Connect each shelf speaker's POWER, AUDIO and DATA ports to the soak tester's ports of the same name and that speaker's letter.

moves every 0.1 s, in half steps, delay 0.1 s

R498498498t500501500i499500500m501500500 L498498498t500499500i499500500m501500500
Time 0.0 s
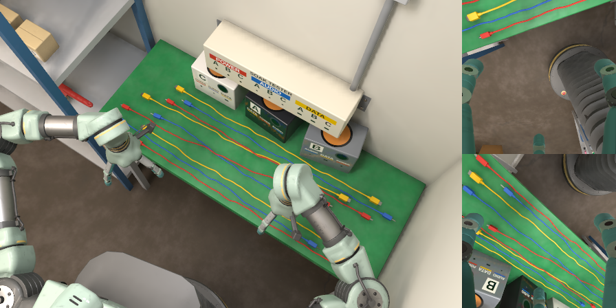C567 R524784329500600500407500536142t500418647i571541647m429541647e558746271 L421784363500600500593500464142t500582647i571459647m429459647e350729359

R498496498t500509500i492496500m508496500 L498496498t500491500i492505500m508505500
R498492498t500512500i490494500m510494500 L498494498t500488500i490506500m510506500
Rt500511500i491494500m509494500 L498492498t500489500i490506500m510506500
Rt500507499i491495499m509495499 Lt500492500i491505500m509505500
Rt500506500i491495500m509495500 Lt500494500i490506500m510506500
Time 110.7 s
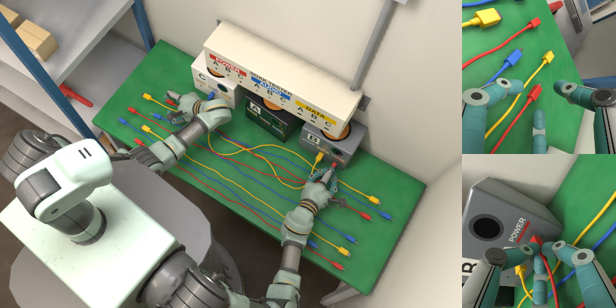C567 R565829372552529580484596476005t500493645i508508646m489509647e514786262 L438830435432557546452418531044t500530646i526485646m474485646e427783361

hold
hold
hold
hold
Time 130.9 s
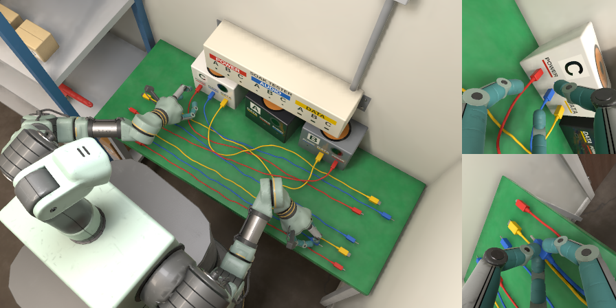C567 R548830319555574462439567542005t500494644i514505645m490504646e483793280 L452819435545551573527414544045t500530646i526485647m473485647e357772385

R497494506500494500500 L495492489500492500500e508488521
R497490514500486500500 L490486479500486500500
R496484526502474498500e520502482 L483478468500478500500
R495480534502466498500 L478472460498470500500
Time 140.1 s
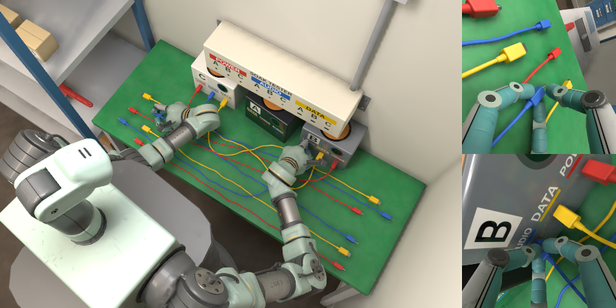C567 R545827391541565564464576445003t500496644i513506645m491505646e531773285 L425836428426557536449418525019t500519646i515493646m485492646e418787361

R498494498t500500501i499500500m501500500 L498508498i497500501m503501501
R496494496500500500500t500498500i501501500m499501500 L498510498t500496500i495501500m504502500
R494494495t500497500i502501500m498501500 Lt500496501i494501500m505502500
R493494491t500496499i502501499m498501499 Lt500496501i493500500m506501500
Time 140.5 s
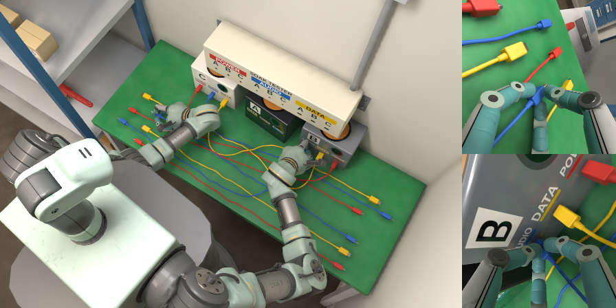C567 R545826391541565564464576445008t500495644i515507646m488506647e531773285 L426837428426557536449418525013t500514646i515496647m487495647e419787361

R487490485t500489501i506504500m494504499 Lt500495500i494498499m502498500
R484484478t500480502i514509501m486508500 Lt500494500i496497499
R480480474t500481502i511508501 L492504501t500494499
R477478470i506504500 Lt500497498i491500497m507501498
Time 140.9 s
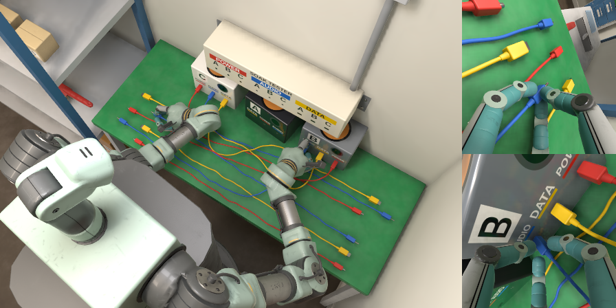C567 R544825389541565564464576445025t500483645i522511646m483510646e531773283 L426837428426557536449418525009t500510647i515497648m488496647e419787360

R477476468t500494501i500501500 Lt500494496i486503495m512504495
R477474468 L494500501i486503494
R477476470 L494492501t500493496i485503494m512504494
R480478474 L494482501t500492496i485503493m513505494
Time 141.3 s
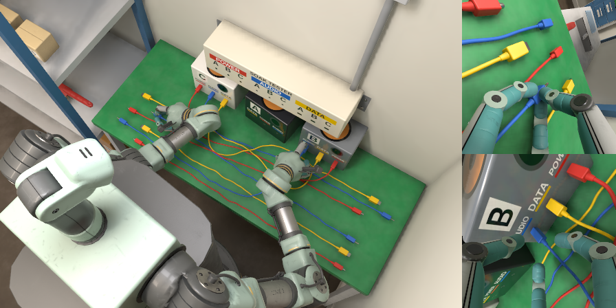C567 R540821383541565564464576445044t500470647i527515647m474515647e532774277 L426837428426557536449418525007t500508646i514497647m489496647e418787360

R484480478 L494470499
R488484483 L496464498t500494497
L498462498t500497498i488503495m510503495
L498468498
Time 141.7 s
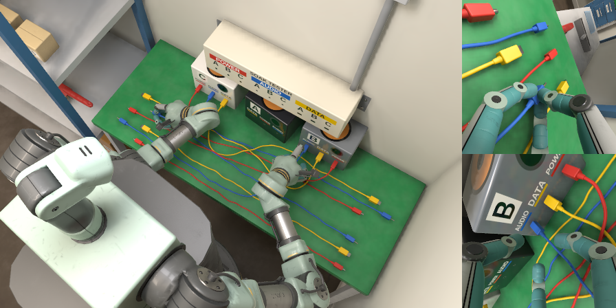C567 R538819379541565564464576445044t500470647i527515647m474515647e532774274 L425833428427558536448418525005t500506645i513496647m489496647e418787359

hold
hold
hold
hold
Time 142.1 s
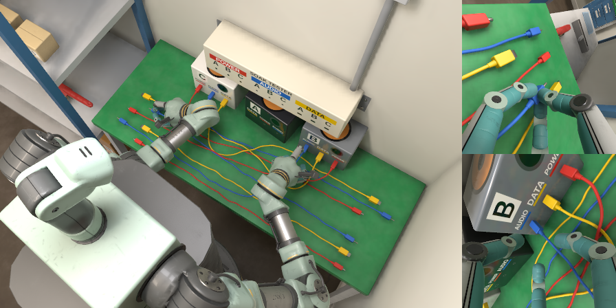C567 R538819379541565564464576445044t500470647i527515647m474515647e532774274 L425830428426557536448418525005t500506645i513496647m489496647e418787358

R499494490500506500500 L509494495500506500500t500495498i486504494m513505494
R502492478500514500500 L519490490500514500500i486504493m513505493
R506492460500524498500 L536484483500524500500
R511492447500530498500 L546480478502532500500i485504493
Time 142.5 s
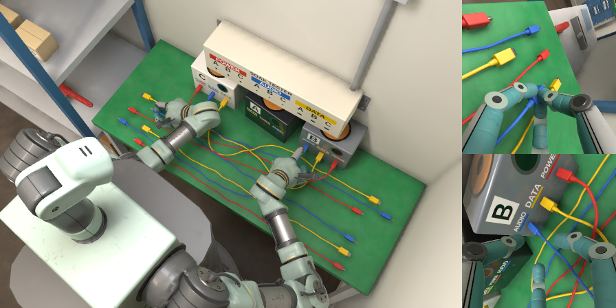C567 R538818376545565561461576448044t500470647i527515647m474515647e530776272 L428829427429557541450418529005t500506645i513497647m489496647e417788356

R514494433500538496500 L561478472502540500500
R517496425500544496500 L569478468502546500500e477510484
R516498419500548496500 L575480467502548500500
R518500417500548496500 L578482465502550500500
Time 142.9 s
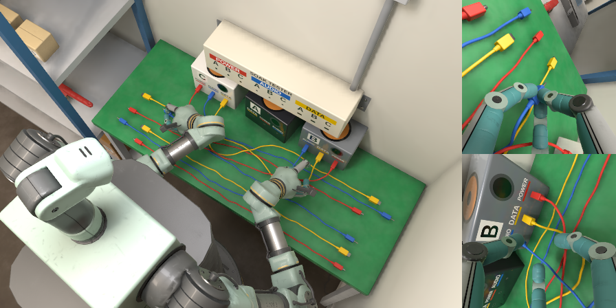C567 R542818364559564549451577458044t500470647i527515647m474515647e523781267 L440825423441557558459418539005t500506645i513497647m489496647e414790353

R518504415500548496500 L580484465502550500500
R520506416500548496500 L582486464502550500500
R520506414500550496500 L584488464502548500500
R522506414500550496500 L586490464502548500500
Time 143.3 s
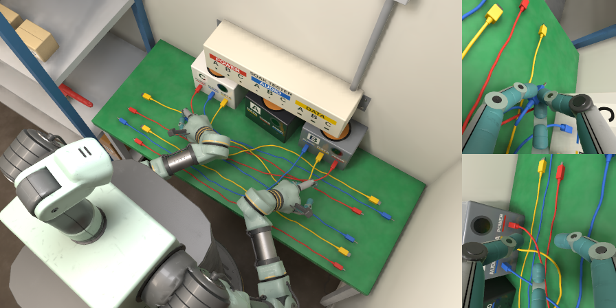C567 R545818351570563534444578471044t500470647i527515647m474515647e516785263 L452823418457556571470417547005t500506645i513497647m489496647e412791352

R520508414500550496500 L588492464500548500500
R520510416501548494500 L588494464500550500500
R520512418500548496500 L590496462500550500500
R520512420498548496500 L590496462502550498500e505492535
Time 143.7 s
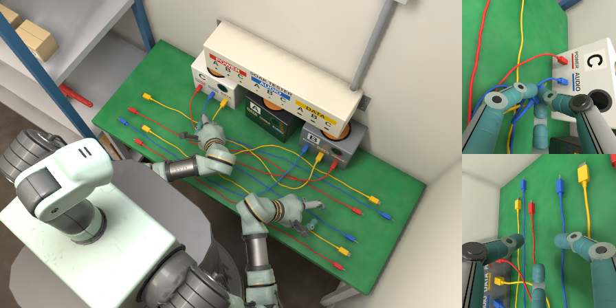C567 R550821334578561510439579491044t500470647i527515647m474515647e504790258 L470822412481555581487417554005t500506645i513497647m489496647e411790354

R520514420498548496500 L590496462502550498500
R520514421500548496500 L590498462502550500500t500495497i485505492m514506493
R519516423500548496500 L590498462502550500500
R519518425500550496500 L588500462502548500500
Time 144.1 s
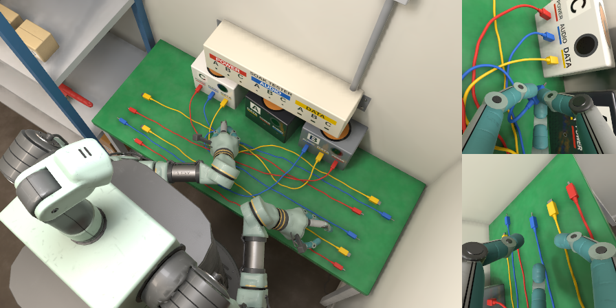C567 R553823322579560491440580505044t500470647i526515647m474515647e498792258 L484822406502554584500416554005t500506645i512497647m489496647e412789358

R519520427500550496500 L586502460500548500500t500494497i483506492m515506492
R519520429500548496500 L586502460500550500500t500495497i485505492m514505492
R516520437500544496500 L582506458500550500500t500495498i486504493m513505493
R513518445500538498500 L576508457502550500500t500494497i484505492m515506492
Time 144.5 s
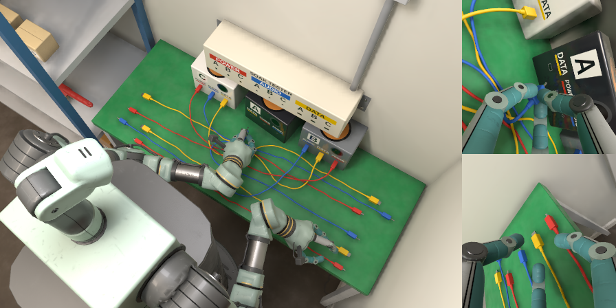C567 R556827310575559469446581522044t500470647i527515647m474515647e492793260 L500823400526554580516416551005t500506645i512497647m489496647e416787364

R510514457498530498500 L568514462502544500500t500493496i483506491m516507491
R507510469500522498500 L561518474502540500500t500492496i481507490m517507490
R504506482500514498500 L551516493500528500500t500494497i483505492m515506492e527474537
L539512510498518498500t500496498i485504493m513505493e527474531
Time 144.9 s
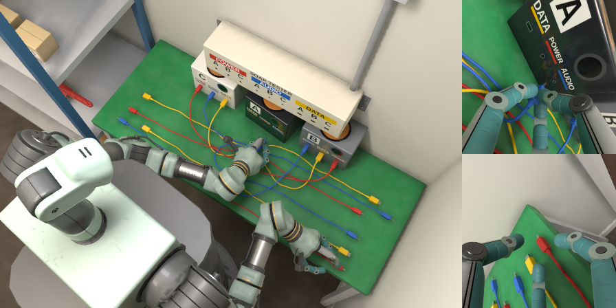C567 R558830302569558456452582531044t500470647i526515647m474515647e489794264 L514826394546553571529415544004t500506645i512497648m489496647e420782371

L525504514
hold
hold
L498496500500500500500
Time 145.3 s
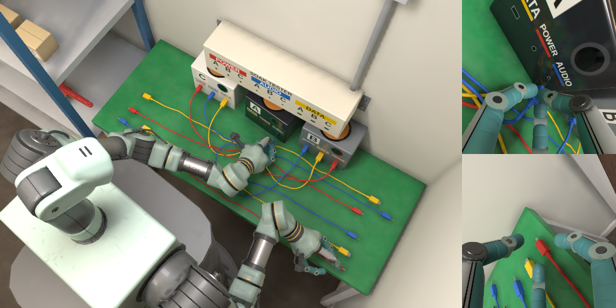C567 R558830302568558455452582532044t500470647i526515647m474515647e489794264 L517827395549553569530415544005t500506645i512497648m489496647e422780373

hold
hold
L499498506504504498500
L501500512504508498500
L502500516504508498500
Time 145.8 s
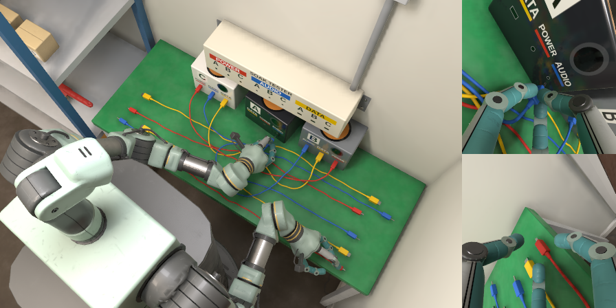C567 R558830302568558455452582532044t500470647i526515647m474515647e489794264 L517827396550552569531414542005t500506645i512497648m489496647e422780374

L504498516
L507498513
L505498509
L504496504
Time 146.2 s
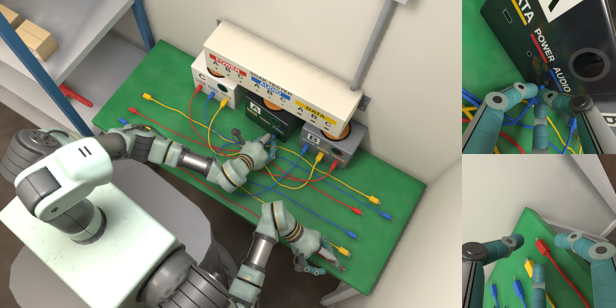C567 R558830302568558455452582532044t500470647i526515647m474515647e489794264 L519828399552551569531414540005t500506645i512497648m489496647e423778376

hold
hold
hold
Lt500494497i483505491m515506492
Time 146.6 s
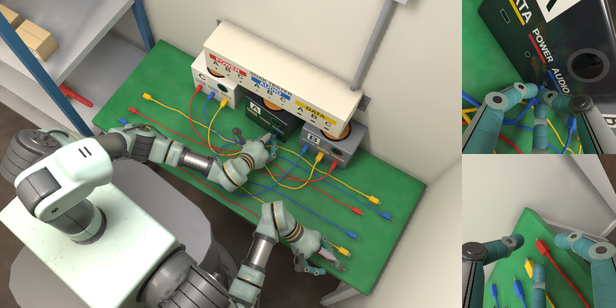C567 R558830302568558455452582532044t500470647i526515647m474515647e489794264 L519827399552551568531414541005t500506645i512497648m489496647e423778376

L504498504t500490494i477508486m520509488
L505498507500498500500m521509487
L509496509m521510487
L509496511t500489494i475510484m524511485
L507496511t500487492i473511481m526512482
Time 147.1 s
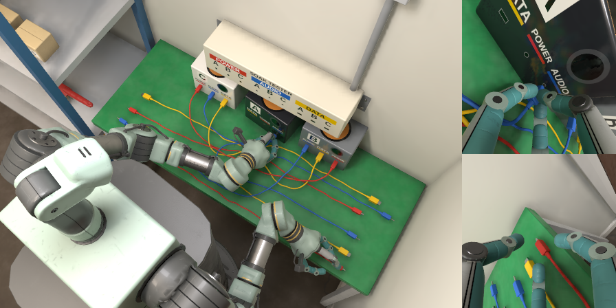C567 R558830302568558455452582532044t500470647i526515647m474515647e489794264 L520827400551551569531414541003t500505645i512497647m489496647e424778376

L505496511t500485491i470512479m528514480
L507496513
L509496513500500500500t499487492
L507496513
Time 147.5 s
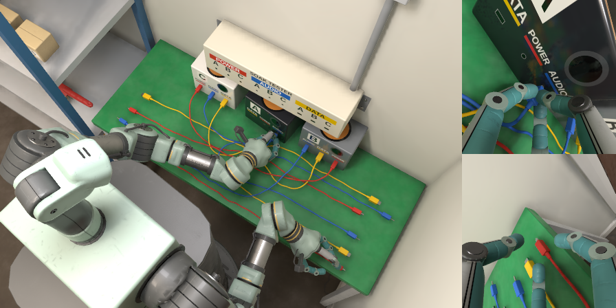C567 R558830302569558455452582532044t500470647i526515647m474515647e489794264 L521827401551552569531414541002t500503644i512497647m489496647e425777376

L507496513
hold
hold
L503494508
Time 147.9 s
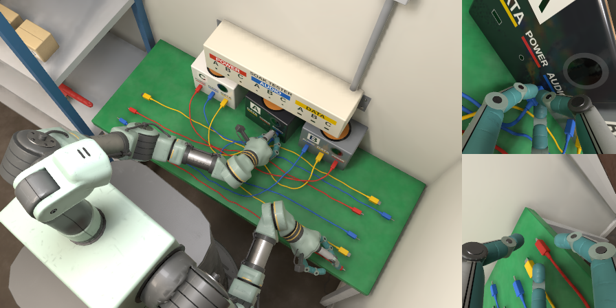C567 R558830302568558455452582532044t500470647i526515647m474515647e489794264 L521827401551552569532415541002t500503644i512497647m489496647e425777377

hold
hold
R512506501t500509500i493496500m508496500
R524514502500502500500t500502499i498499499m503499499
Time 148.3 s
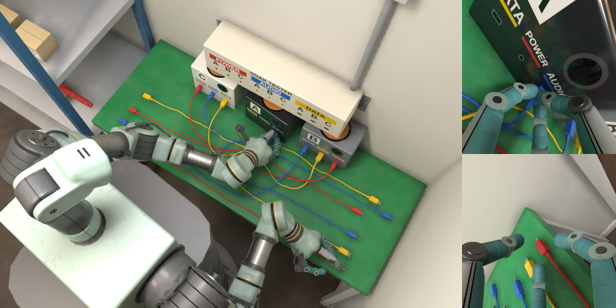C567 R558830302568558455452582532044t500470647i526515647m474515647e489794264 L521827401551552568532415541002t500503644i512497647m489496647e426777377

R532522501t500506498i493496497m508496497
R530524501500504500500t500505500i496498500m505497500
R522522498t500503501i498499501m502498501
R514518497t500503501i499499502m502499502
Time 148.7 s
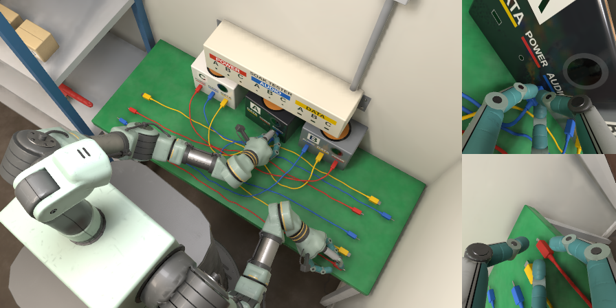C567 R563834302568557454453582532028t500478646i520512646m482511646e492793266 L521827401551552568532415541002t500503644i512497647m489495647e425777377

R506514497t500503500i497498500m502499500
R502512498i498499499m503498499
Rt500507497i492496496m508495496 Lt499488493i470511479m528514480
Rt500510496i488494495m513493494
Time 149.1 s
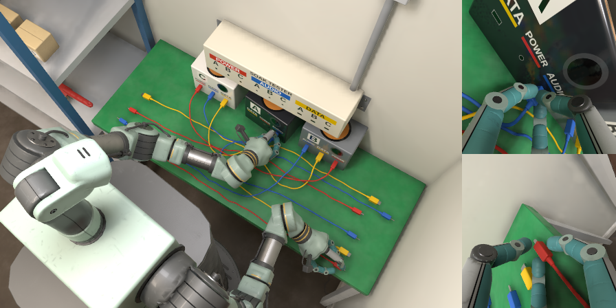C567 R565836301568557454453582532020t500483646i517508645m485508645e494793266 L521827401551552568532415541002t500503644i512497647m489495647e426777377

Ri489495495
Rt500495503i503503503m495504503
Ri504505504m493507504
Rt500493503i504505504m493507503
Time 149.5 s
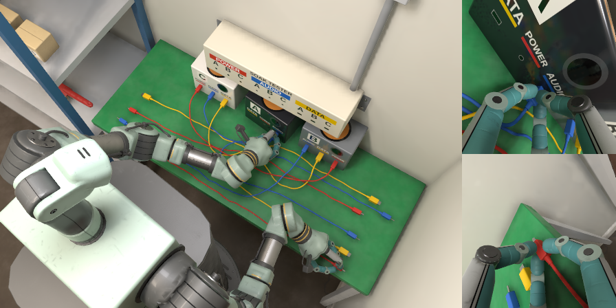C567 R565837301568557454453582532016t500484646i515507645m486507646e494793266 L521827401551552568532415541002t500503644i512496647m489495647e425777377

Ri504505503m495506502
R498502500t500506500i497500501m503500501 L502496504t500494497i483506491m515508491
R496504500t500506500i496499501m504499501 L498496500500500500500t500499500i499500500m501500500
R496504500498498500500t500506500i495498500m504498500 L496496498t500501500i501499500m499499500
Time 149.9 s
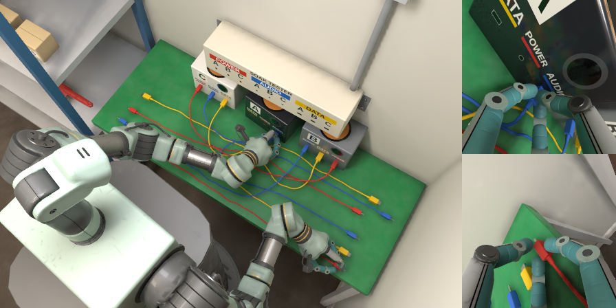C567 R565837302568557454453582533014t500486647i514507647m486507647e494793266 L521827401551552568532415541004t500504645i513496648m488495648e425777377

Rt500506500i494498500m506498500 L494496495t500503500i502499500m498499500
Rt500506500i498501500m502501500 L491494491t500504499i502499499m497499499
R498500498t500506499i499502499 L487490487t500510500i505496499m495497499
Rt500502499i494499498m505500498 L482484478t500519502i511491499m488492499
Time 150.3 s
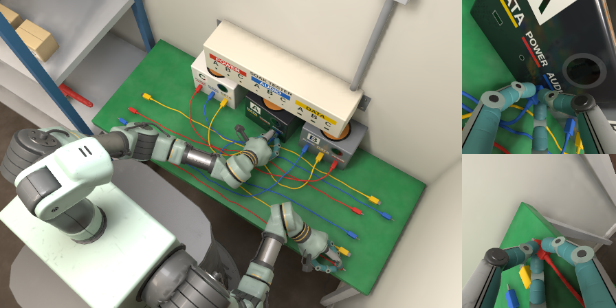C567 R565837302568557454453582531008t500492647i513505647m487505647e494793266 L520826400551552568532415541012t500509644i516494647m485493647e424777377

R498502498t500504497i490496496m510497496 L478480474t500520502i511491500m488492500
Rt500507495i486494493m514495493 L477478470
Rt500507496 L477474468m496497500
R498496498i487496494m513496494 L475476467t500503501
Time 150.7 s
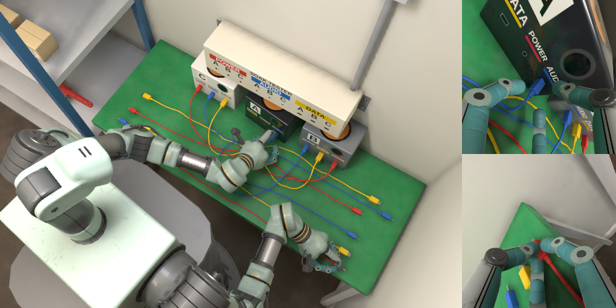C567 R565837302568557454453582531006t500492646i512504647m488504647e494793266 L517824397551552568532415541042t500528646i526486647m474486647e422779376

R498488498 L477476470i500499500
R498476498 L478478476t500501500
R498466500 L482480478
R498462500 L486486483
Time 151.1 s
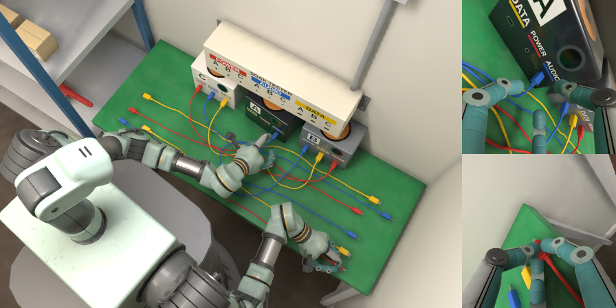C567 R565834302568557454453582531005t500494646i512504647m488504647e494793266 L513820391551552568532415541045t500530647i526485647m473485647e417782374

R498462500
R498468500
hold
hold
